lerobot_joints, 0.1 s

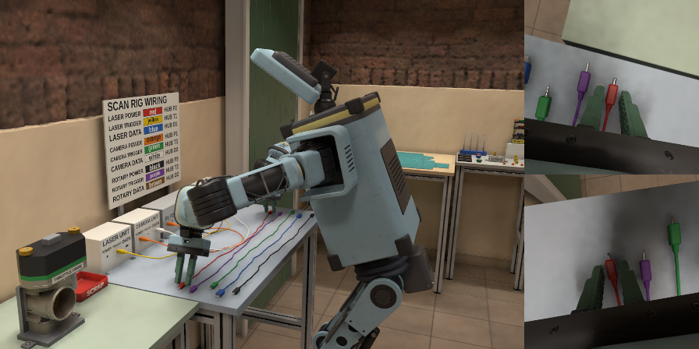R joints 101 57 -104 122 -120 96 -27, 395 -340 841, 4 -42 -91, -99 -11 1, 22. L joints 98 65 -101 121 -120 95 -28, 385 392 841, -2 42 -91, 100 3 -1, 22. Torso joints 441. Base. Camera -290 1531 1454, 35 -91 -23, -93 -36 1
{"right_j1.pos": 100.5, "right_j2.pos": 56.7, "right_j3.pos": -103.7, "right_j4.pos": 121.7, "right_j5.pos": -119.8, "right_j6.pos": 96.1, "right_j7.pos": -26.8, "right_grip.pos": 20, "left_j1.pos": 98.1, "left_j2.pos": 64.5, "left_j3.pos": -100.8, "left_j4.pos": 120.6, "left_j5.pos": -119.8, "left_j6.pos": 95.4, "left_j7.pos": -27.9, "left_grip.pos": 20, "t1.pos": 441.0, "forward.pos": 0.0, "left.pos": 0.0, "turn_left.pos": 0.0}

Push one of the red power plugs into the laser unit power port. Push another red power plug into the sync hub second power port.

{"right_j1.pos": 99.9, "right_j2.pos": 56.6, "right_j3.pos": -104.0, "right_j4.pos": 121.4, "right_j5.pos": -120.5, "right_j6.pos": 95.5, "right_j7.pos": -26.7, "right_grip.pos": 20, "left_j1.pos": 98.5, "left_j2.pos": 64.3, "left_j3.pos": -102.4, "left_j4.pos": 120.1, "left_j5.pos": -120.3, "left_j6.pos": 94.1, "left_j7.pos": -27.6, "left_grip.pos": 20, "t1.pos": 441.5, "forward.pos": -0.1, "left.pos": 0.0, "turn_left.pos": 0.0}
